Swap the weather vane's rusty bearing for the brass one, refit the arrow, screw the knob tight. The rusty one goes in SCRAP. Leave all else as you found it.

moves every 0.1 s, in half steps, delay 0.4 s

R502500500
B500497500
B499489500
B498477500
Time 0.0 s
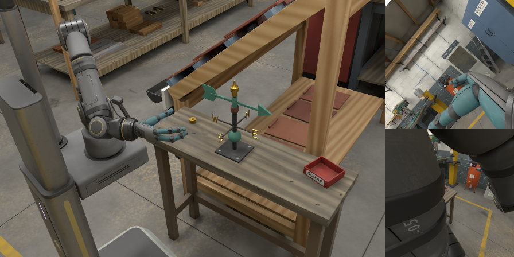C535 R479640463593487535535504406081t513490603i518589604m503590605e404601530

B498466500
R506502496 B497456501
B496447501
B496440500
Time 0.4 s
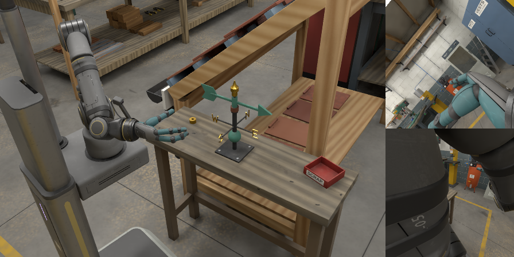C535 R480639461593487535535504406081t513490603i518589604m503590605e405601529

B496435500
B496432501
B495431501
B495433501
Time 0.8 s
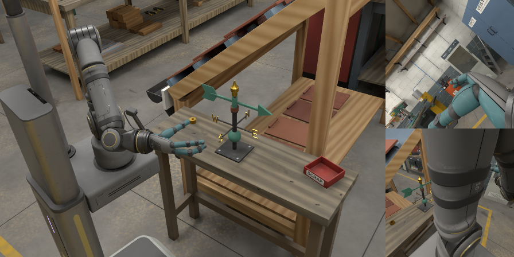C535 R490640448593487535535504407081t513490603i518589604m503590605e415601515

B496436500
B496441500
B497447501
B497456501
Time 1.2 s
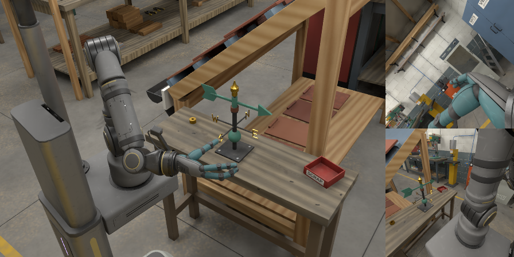C535 R510640422593487535536504407081t513490603i518589604m503590605e432601492

B498466500
B498477500
B499489500
hold
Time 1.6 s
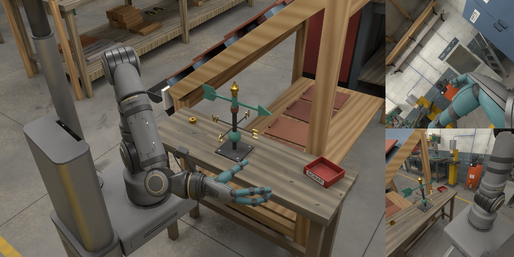C535 R524640403593487535536504407081t513490603i518589604m503590605e448601472

hold
hold
hold
hold
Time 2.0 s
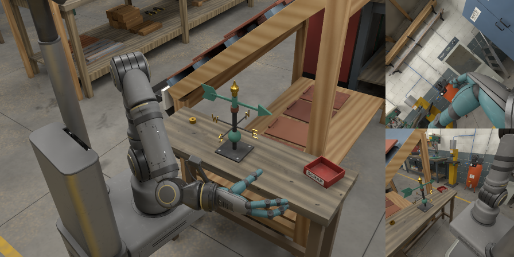C535 R530640396593487535536504407081t513490603i518589604m503590605e454601464

hold
hold
R508498504500496500500
R517496513502490500500
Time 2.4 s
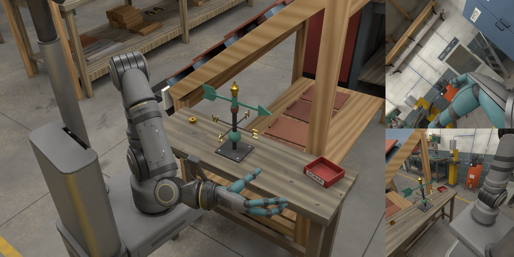C535 R529640397593487535536504407081t513490603i518589604m503590605e454601464

R532494528504480502500
R547492543506470504500
R560490560506458506500
R571488577507446508500
R580490597509436513500
R583494617511428519500e516500465
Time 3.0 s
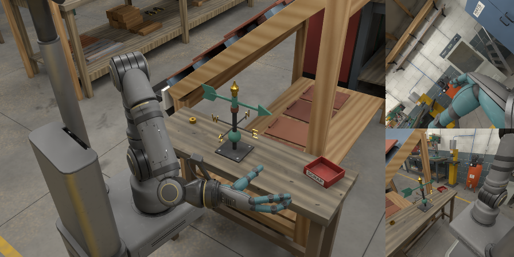C535 R532639400590487541542505409081t513490603i518589604m503590605e454601463

R582498637512422525500e522500463
R577506653510416533500e532502464
R568512669505410542500
R553522680501408550500
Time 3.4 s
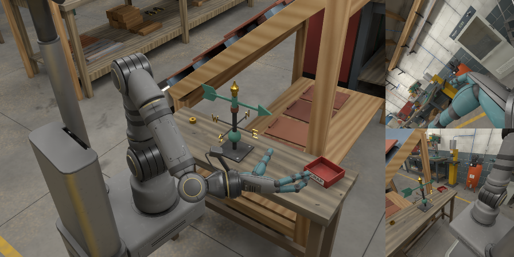C535 R543637414574489567568512427081t513490603i518589604m503590605e456601459

R539530687492408560500
R522540690482412565500e566510498
R506548687468416570500e571512512
R493554682456422569500e572516529
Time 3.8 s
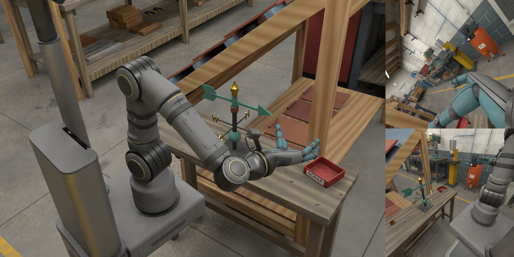C535 R554638441534495594590531469081t513490603i518589604m503590605e461601454

R481556673442430567500e570518542
R474558663428440558500e565522556
R469554652417450547500e556524570
R469550642410458532500e545526579
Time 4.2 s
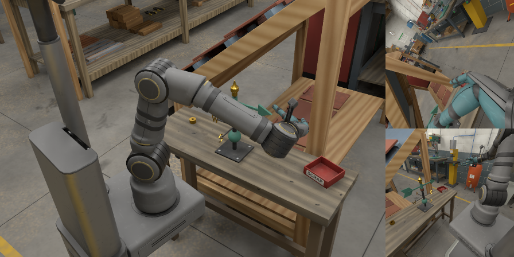C535 R556646472482510598577563508081t513490603i518589604m503590605e472602452

R470540634407468518500e535528588
R470530628406476502500e520530595
R470518624411484484500e506532599
R470504622418490469500e492532598
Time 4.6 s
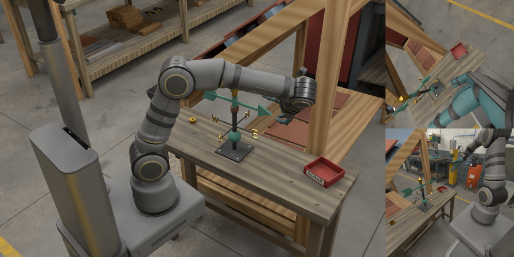C535 R550656499444534575550587498081t513490603i518589604m503590605e483606461

R469492620428494458500e478532595
R465480620439496450500e470532590
R459472616451498445500
R455464609464500442500
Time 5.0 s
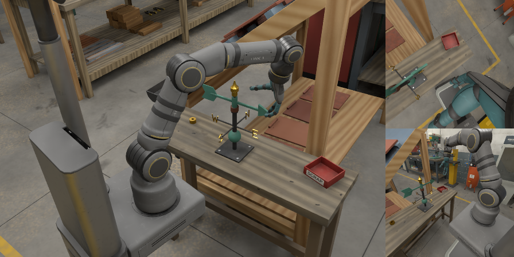C535 R545662517434561544550579464081t513490603i518589604m503590605e488611476

R452460601474500442500
R450460589483500447500
R451462577489500453500
R456466563494500462500
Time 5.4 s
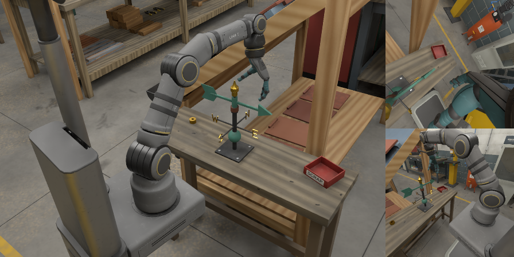C535 R539660538458590510570539440081t513490603i518589604m503590605e483616492

R465472548498500470500
R474480532499500478500
R485488517
hold
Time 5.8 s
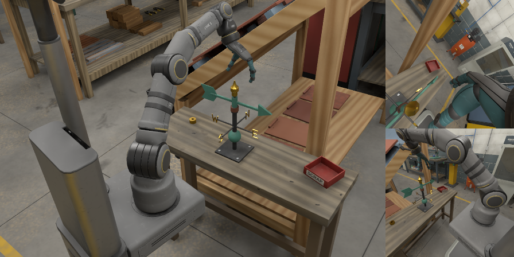C535 R531654553487599500577510437081t513490603i518589604m503590605e475620501

hold
hold
hold
hold
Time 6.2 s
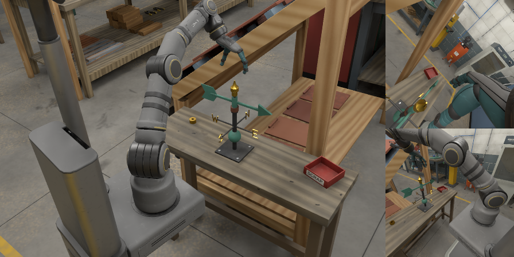C535 R527650558500600500578500437081t513490603i518589604m503590605e471622505

hold
R504498498
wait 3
R500518498t500502501i500498501m500498500
R500534496t500505501i500495501m500495500
R500542496502500500500m500495500
R500538498t500503501i500499500m500499500
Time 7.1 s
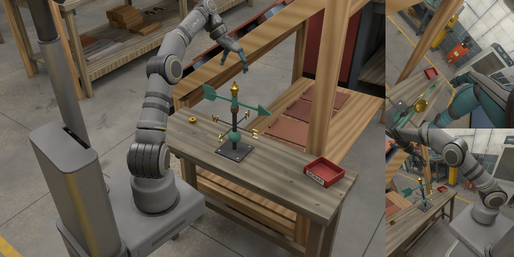C535 R527650559500600500578500437081t513490603i518589604m503590605e471623505

R500524498t500510501i500495501m500498500
Rt500501500i500499500
hold
R502500498
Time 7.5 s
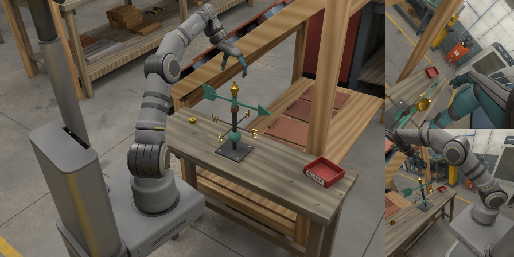C535 R527655558500600500578500437078t513494604i518584605m503585605e470621504

hold
hold
R504512504500504500500t500505500i500495500m500494500
R503524508500508500500t500511500i500489500m500489500
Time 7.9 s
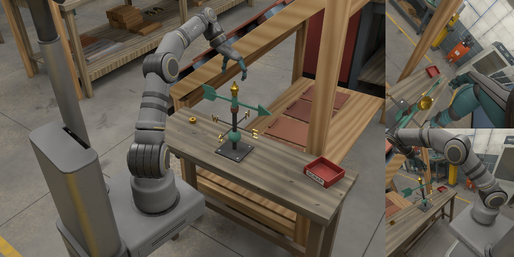C535 R527658558500600500578500437074t513497605i518583605m503584605e469620503

R503534512500512500500t500511500i500488500m500488500
R505536512500514500500t500511500i500489500m500489500
R505538512500512500500t500508500i500495500m500497500
R505538510500512500500t500501500i500499500m500499500
R503540508500510500500t500503500i500497500m500496500
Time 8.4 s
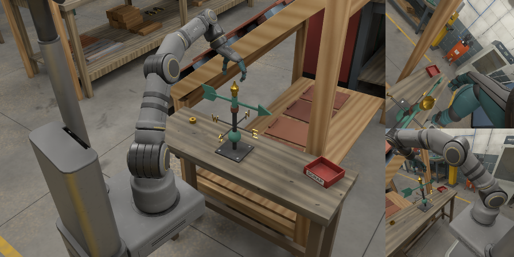C535 R527659559500600500577500436065t513501605i518578605m504578605e470621504

R502538506t500508499i500494499
R502538502500504500500t500501500i500498500m500498500
R500532500t500504500i500495500m500495500
R502522500500500500500t500504500i500496500m500495500
